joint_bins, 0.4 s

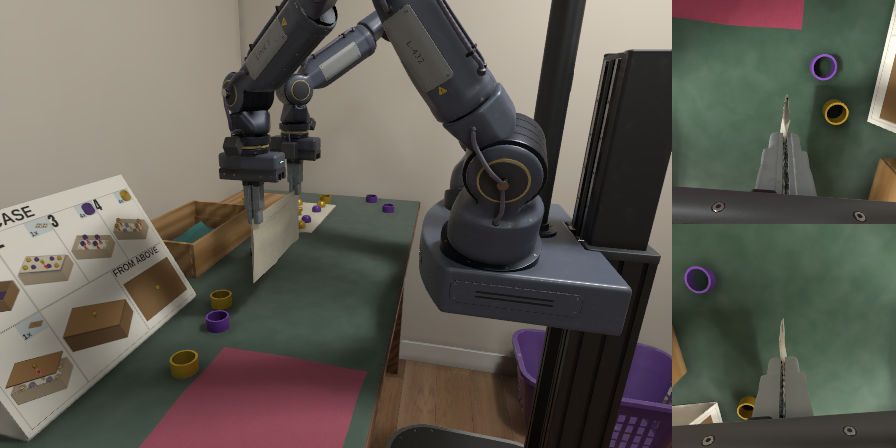R joints -10 42 14 93 -33 58 -48, 482 -73 215, 0 1 -100, -100 0 0, 2. L joints -4 36 8 96 -30 56 -60, 482 152 214, -1 0 -100, 100 0 -1, 2. Torso joints 584. Base. Camera 143 874 464, 23 -92 -32, -97 -25 2

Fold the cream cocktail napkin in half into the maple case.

137 137 128 100 130 142 108 1 122 147 130 93 130 145 126 0 128 128 128 128
